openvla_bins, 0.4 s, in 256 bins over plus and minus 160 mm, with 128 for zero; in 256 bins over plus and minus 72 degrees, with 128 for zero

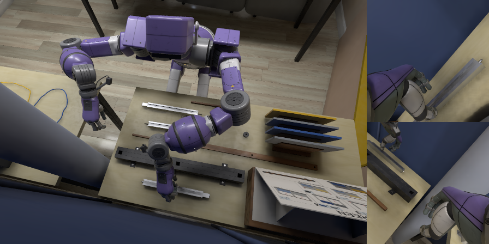R -349 -1 891, 4 42 91, -6 91 -41, 24, tips 15 27 124, 23 66 125, 6 67 125, -10 40 66. L -40 255 813, 39 40 83, 19 -92 35, 42, tips 15 -19 124, 23 -75 125, 6 -75 125, -10 -40 66. Base. Camera 1657, -4 -42 -91

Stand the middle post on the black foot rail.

128 128 128 128 128 128 65 128 128 128 128 128 128 128 128 128 128 128 128 127 131 133 124 130 128 111 128 128 128 128 128 128 128 128 128 128 128 128 128 128 128
